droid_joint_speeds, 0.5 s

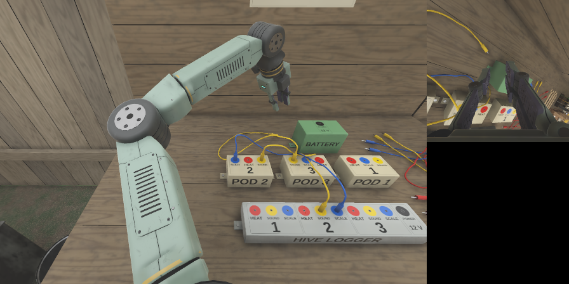R joints -30 104 73 84 79 78 -91, 825 -229 187, 30 -42 -86, 46 -73 51, 26. Torso joints 612. Base. Head 0 40. Camera 242 0 500, 76 0 -65, 0 -100 0

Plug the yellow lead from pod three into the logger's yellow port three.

[0.00, 0.00, 0.00, 0.00, 0.00, 0.00, 0.00, 0.78, 0.000, 0.121, 0.002, 0.003, 0.00, 0.00]
